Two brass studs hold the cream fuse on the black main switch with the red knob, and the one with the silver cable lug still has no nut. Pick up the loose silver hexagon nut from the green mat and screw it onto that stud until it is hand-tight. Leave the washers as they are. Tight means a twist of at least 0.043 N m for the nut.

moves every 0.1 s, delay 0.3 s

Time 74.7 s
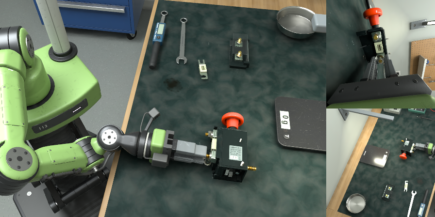C553 R529679349599508485508400499024e426650326

hold
R499499501514501498500
R499499501537503494496
R499499501553504491500
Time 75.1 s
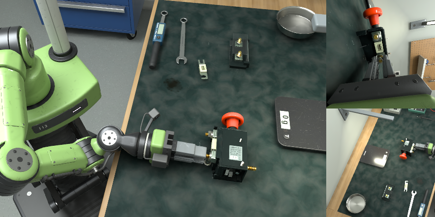C553 R529679349599507485507400499017e426651326

R499499501558505490500
R499499501559505490500
R499499501559504490500
R499499500560504490500
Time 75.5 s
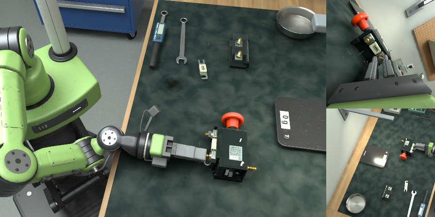C553 R529679349598508484502407464017e425652326

R499499500560505490500
R498499500560506490500
R498499500560506490500
R499499500559505490500e493515502
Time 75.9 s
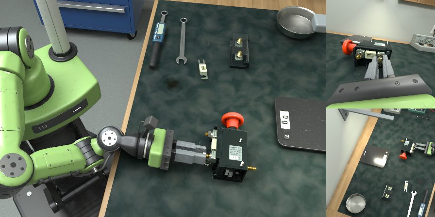C553 R529679349599508485487480403017e423655326

R499499500559505490500
R499499500559506490500
R499499500559506490500
R499499500546504493500
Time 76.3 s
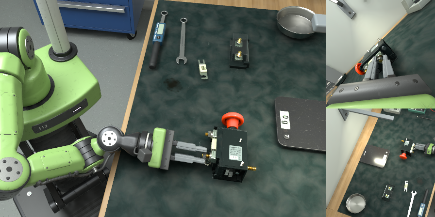C553 R529679349599508485484564425017e420659326

R498499500523502497500
hold
hold
R498499500500500500510
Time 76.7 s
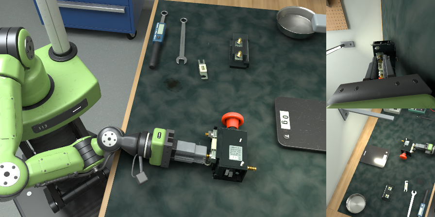C553 R529679349599507485492600495017e418664327

R498499500500500500507
hold
hold
hold
hold
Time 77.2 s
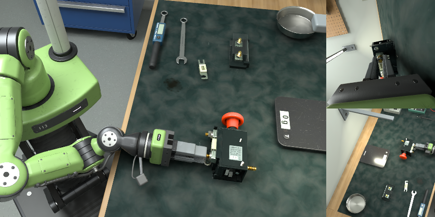C553 R529679349599507485493600501017e417664327

R499498501496500501500
R500498501475498504500
R500499500453496508500
R499499500443496510500
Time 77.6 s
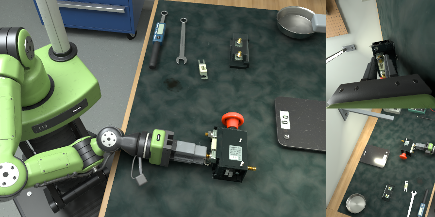C553 R529679349599508485492600501024e417664327

R499499501441496510500
R499498501441495510500
R499498500441495510500
R499498500440495510500
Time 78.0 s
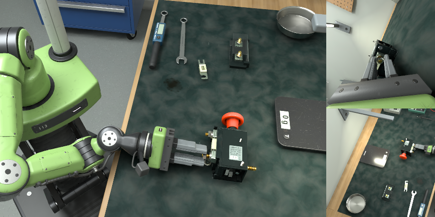C553 R529679349598508484484577438024e419661327

R499499501440495510500
R499499501441495510500
R499499501441495510500e504495500
R499498500440495510500
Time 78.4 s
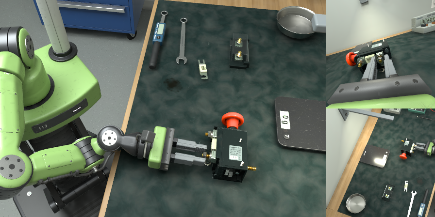C553 R529679349598508485485498401024e422656326

R499499500440495510500
R499499501440495510500
R499499501445496509500
R499498501466497505500
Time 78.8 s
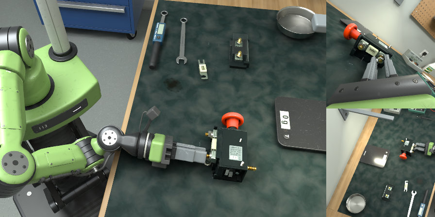C553 R529679349599508485497421439024e424653326

R499498500487499502500
hold
hold
R498499501501500500490
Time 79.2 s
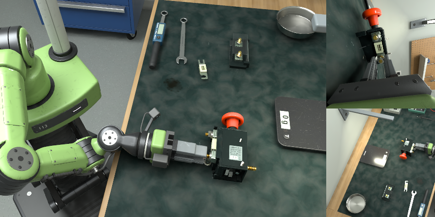C553 R529679349599508485507400498024e427650326

hold
hold
R499499500
R499499500504501499500
R499499500524502496496
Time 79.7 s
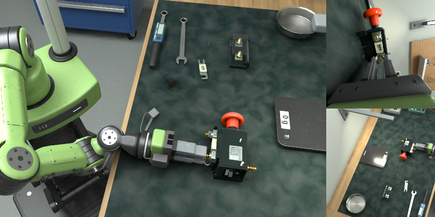C553 R529679349599508485508400498017e427650326

R499499500546504492500
R499499500557505490500
R499499500559505490500
R499499500559505490500
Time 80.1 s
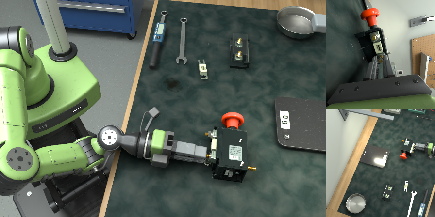C553 R529679349599508485505401484017e426650326

R499499500560505490500
R499499500560505490500
R499499500559505490500e493514501
R499499500559505490500
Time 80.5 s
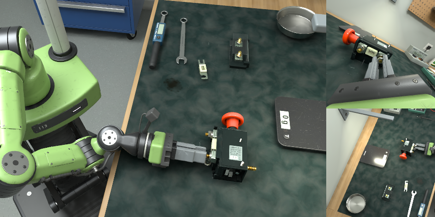C553 R529679349599508485493439421017e424653326

R499499500560505490500
R499499500560506490500
R499499500559506490500
R499499501559505490500
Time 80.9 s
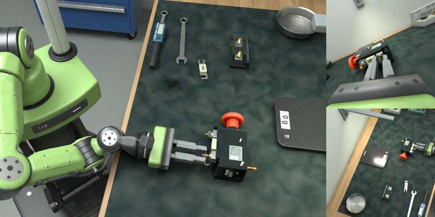C553 R529679349599508485483534408017e421658326

R499499501556505491500
R499499501535503494500
R499499501513501498500
hold
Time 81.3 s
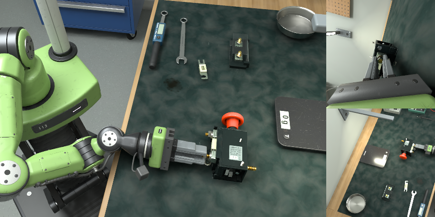C553 R529679349599507485488595470017e418662327

hold
R499499501499500500510
R499499501499500500507
hold
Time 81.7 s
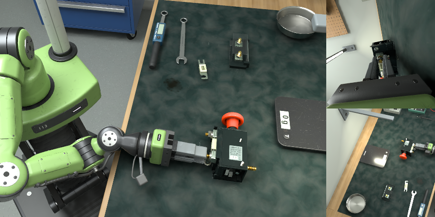C553 R529679349598508484493600502017e418664327

hold
hold
hold
R499498500496500501500
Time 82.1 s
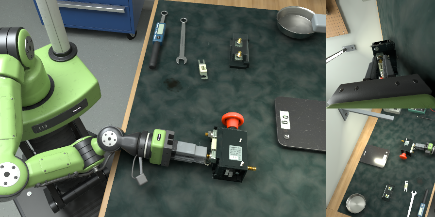C553 R529679349598507484493600501018e418664327

R499498500476498504500
R499499500454496508500
R499499500443495510500
R499498500441495510500
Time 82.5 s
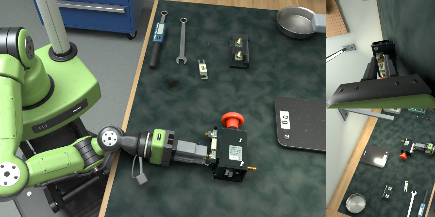C553 R529679349598508484492600499024e418664327

R499499501440495510500
R499499501440496510500e505495500
R499499500441496510500
R499499501441495510500
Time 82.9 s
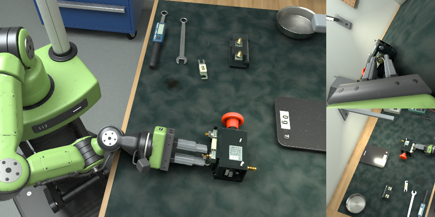C553 R529679349599508485484569430024e420659326

R499498500441495510500
R499498500441495510500
R499498501440495510500
R499499501441495510500
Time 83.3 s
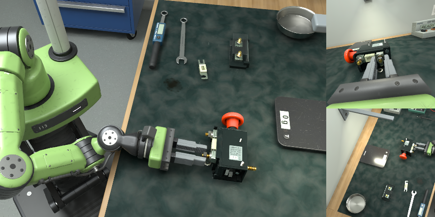C553 R529679349598508484486487402024e423655326

R499499500441495510500
R499499500445495509500
R498499501465497506500e502499500
R498499501487499502500
